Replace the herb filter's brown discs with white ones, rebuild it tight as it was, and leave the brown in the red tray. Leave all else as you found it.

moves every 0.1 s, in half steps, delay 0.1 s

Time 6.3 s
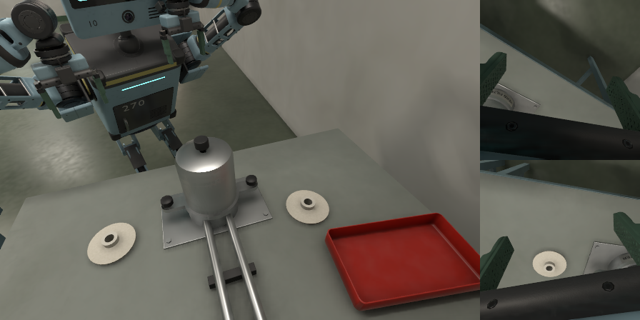C541 R389578397500600500577500563110e322552374 L454567455500600500577500564110e504539508

hold
B502501498
B507505494
B514511488
B521517482
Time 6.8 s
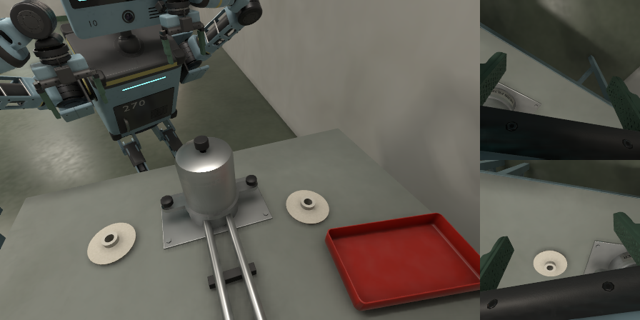C541 R391578395501600500579500561110e323552374 L457566452501600500579499562110e508539504

B528521476
B534525471
B539528467
B543531464
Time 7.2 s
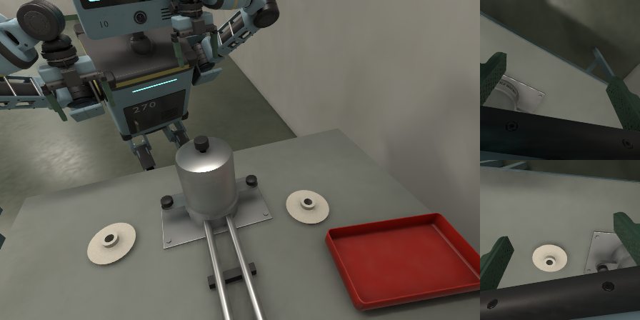C541 R398578390501600500584500555110e329552375 L469567442501600500583499555110e524539489

B546533462
B547534460
B547534460
B547533460
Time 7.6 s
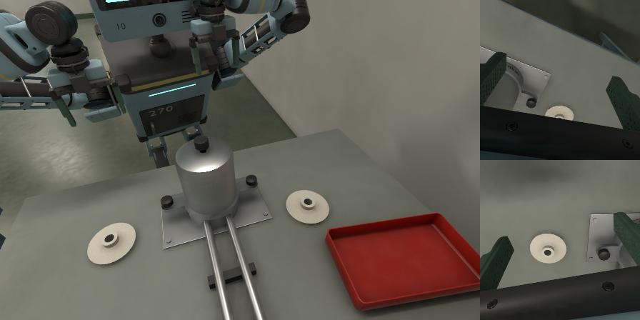C541 R409578381500600500590500544110e339552375 L486567424500600500589500545110e546539464

B545532462
B542530464
B538528467
B533524471
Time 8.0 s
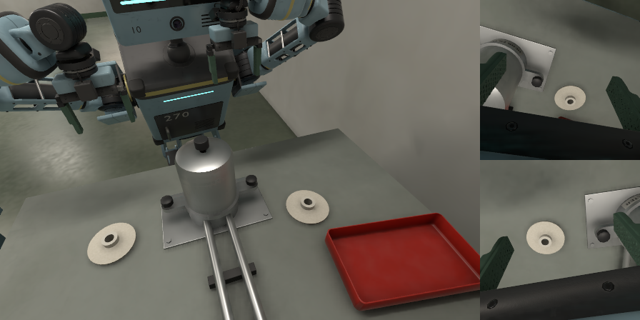C541 R418578372500600500594500534110e347552373 L499567406500600500594500535110e563539439

B528520476
B522516481
B515512487
B507506494
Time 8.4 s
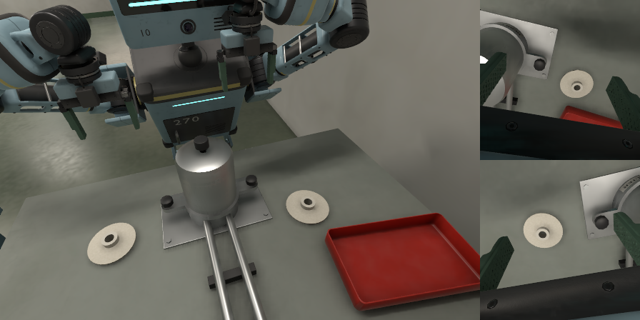C541 R422578366500600500596500528110e351552372 L505567395500600500596500529110e570539425

hold
hold
hold
hold
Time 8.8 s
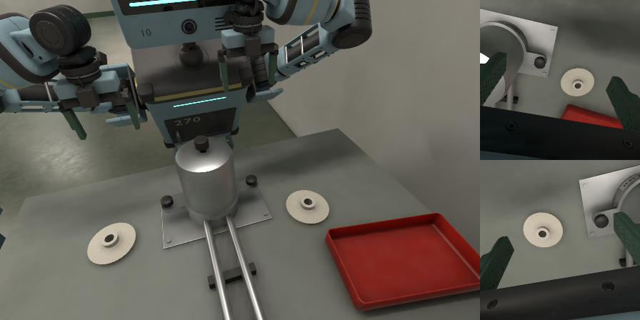C541 R421578367500600500596500528110e351552372 L504567396500600500596500529110e571539424

hold
hold
hold
R506508498506502491474 L500506483490510510474
R515518494514506479500 L501514462479520518500
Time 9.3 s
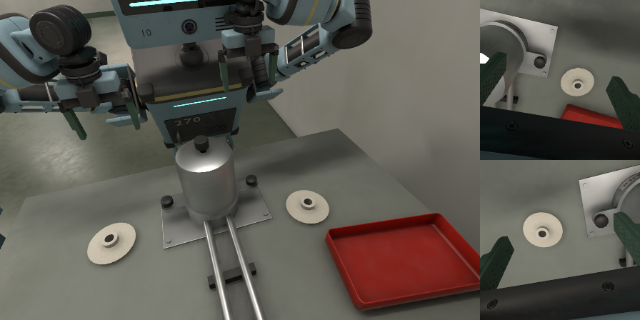C541 R422578367501600500596499528110e350553372 L504567395500600499596501528109e572540424

R524530489520510470500 L507518437461530522500
R531538484524516465500 L510520417444538519500
R533546478527526470500 L515518406432538506500e546552521
R536554471527536480500 L518514404426534491500e537542522
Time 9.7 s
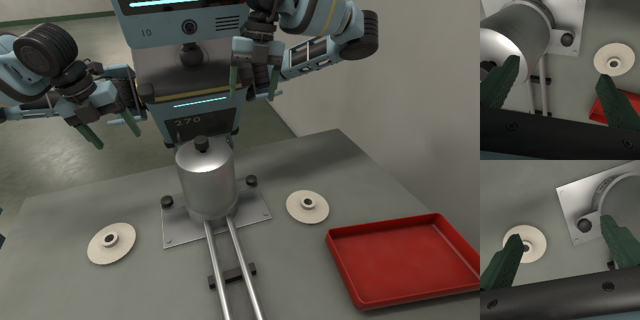C541 R428585364524596515595473516084e345563372 L506571380482593469598519500084e582552427

R532552469524548492500e498520494 L519506408423532481500e532542519
R529546468524556502500e505508494 L518500414422530473500e530542517
R526536471525560506500e507504492 L517496422424528472500e530546520
R524532475525562506500e507504492 L516494428423528471500e534556525
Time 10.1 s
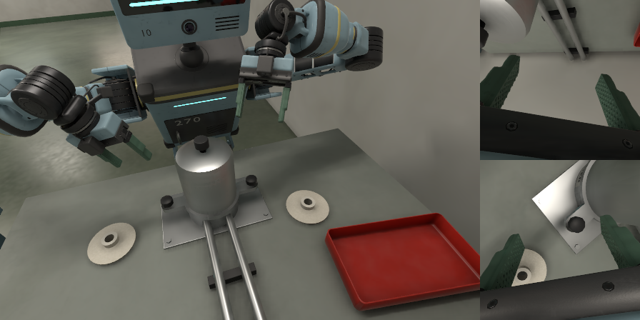C541 R434596357535591521592470474084e346566370 L510572361482566427596494471084e588561431

R523524480525562504500e502504496 L513490438424530469500e530560527
R522520483527564502500e497506500 L510490447426532468500
R524518485527564500500e496508501 L508492461429534466500
R524518485526562498500e492508503 L505496474432534463500
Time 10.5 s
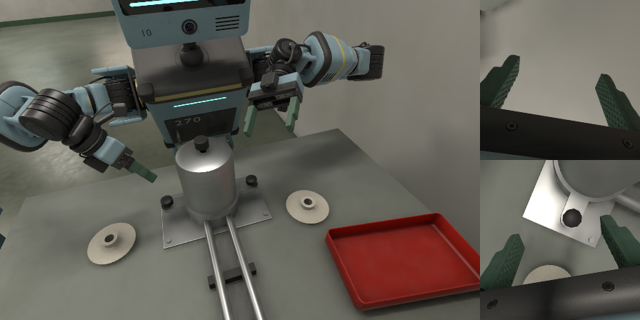C541 R439601353543588521569483430084e346567370 L513570348472523407581454464084e595575437

R522516486525556496500e497504502 L502502486434536459500
R520512490522548496500 L499508498436536455500
R514508495518536497500 L494514509440536450500
R508506497513522498500 L491518514443538448500
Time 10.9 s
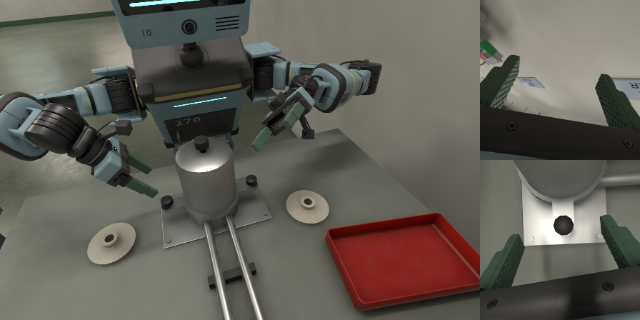C541 R444604350553583517536496407084e345568370 L513571346449492414551417478084e598587445

R503504498506512498500 L489522518446538445500
L490528523451538445500
L489530528451540442500
R500498500 L488536531453540441500
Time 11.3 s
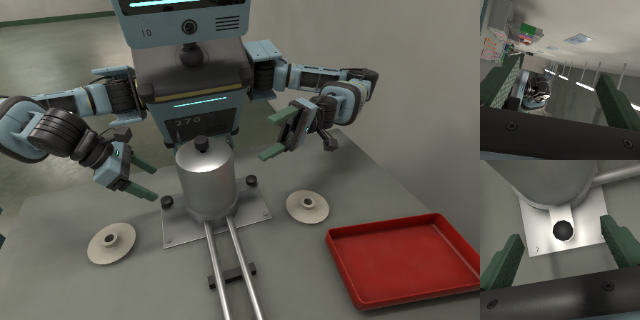C541 R445605350555582516528500404084e345569370 L511576350423490437508401506084e599592447

L490538533455540441500
L491538532457540440500
L492540533457540440500
L492542533459540438500
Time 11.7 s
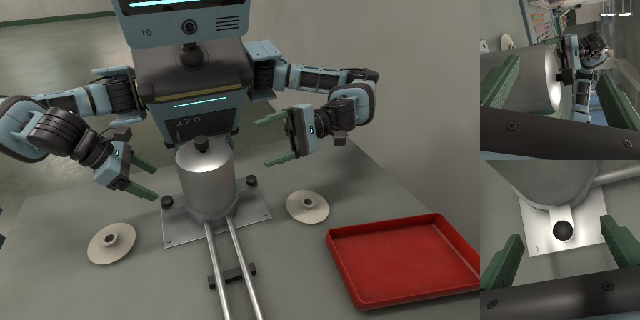C541 R445605350555582516528500404084e345569370 L509585357408512463472414543084e598589443

L496544531459538436500
L499544528459538436500
L500544527461538434500
L502544526462538436500e489456478
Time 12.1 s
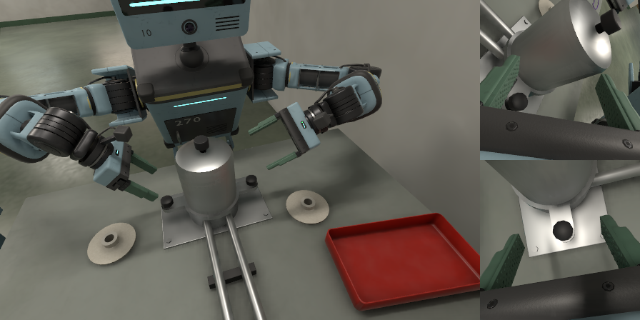C541 R445605350555582516528500404084e345569370 L508595364414548481456451575084e596583438

L504540522464536439500e489456478
L504536519468534444500
L504528515476526455500
L502516509484518469500
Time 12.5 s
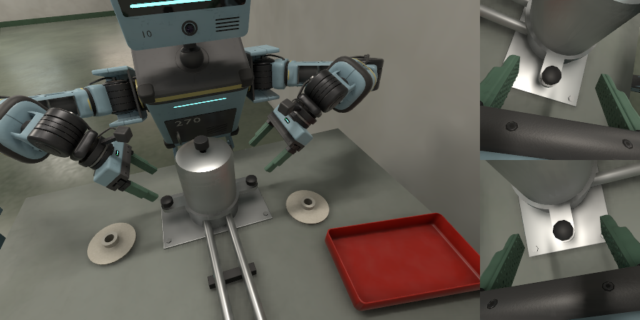C541 R445605350555582516528500404084e345569370 L509603368438577484466492594084e593575434

L501508504492508483500
hold
L500500500500500500500
hold
